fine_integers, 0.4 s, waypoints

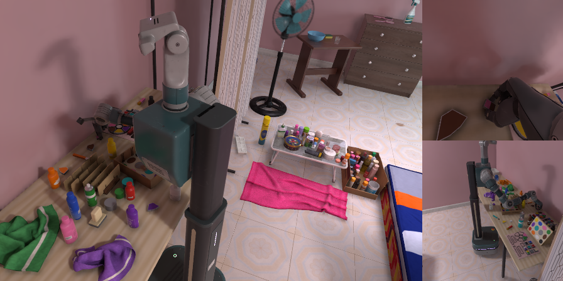R 657 -140 15, 0 1 -100, 92 -39 0, 8, tips 15 31 124, 15 64 126, 6 44 74, -10 40 66, -22 39 60. Base. Camera -438 600 988, 40 -68 -61, -82 -56 9
65671,-14001,1520,-26181,-17250,-29,790,1515,3081,12436,1549,6385,12552,635,4358,7431,-967,4033,6574,-2150,3889,5954,0,0,0

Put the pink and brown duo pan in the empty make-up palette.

65653,-13994,1495,-26177,-17247,-21,0,1612,3753,12244,1628,5774,12357,635,4358,7131,-967,4033,6274,-2050,3889,5654,-8,10,0
